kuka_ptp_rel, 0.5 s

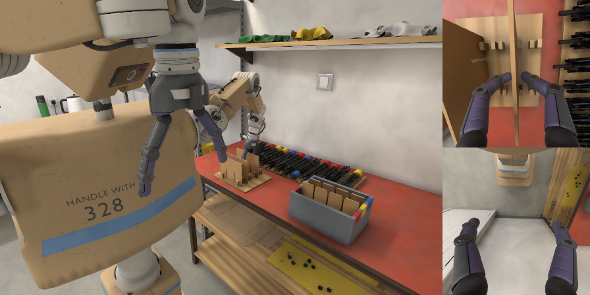R joints 154 -18 -139 56 69 96 -156, 282 34 1269, 0 0 -100, 0 100 0, 126, tips 0 -74 146, 0 74 147. L joints 41 118 -136 74 -12 33 -28, -197 709 878, -21 -2 -98, 2 100 -3, 14, tips 0 16 146, 0 -14 146. Torso joints 519. Base. Camera 577 -154 1447, -69 61 -39, 67 74 -4

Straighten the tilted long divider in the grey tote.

L: PTP_REL {A1 -13.34, A2 9.04, A3 12.11, A4 5.09, A5 -1.56, A6 6.07, A7 -1.89}
L: GRIP(18.0)
L: SET_thumb({thumb_x 0.0, thumb_y -1.5, thumb_z -0.3})
L: SET_index({index_x 0.0, index_y 1.0, index_z -0.1})
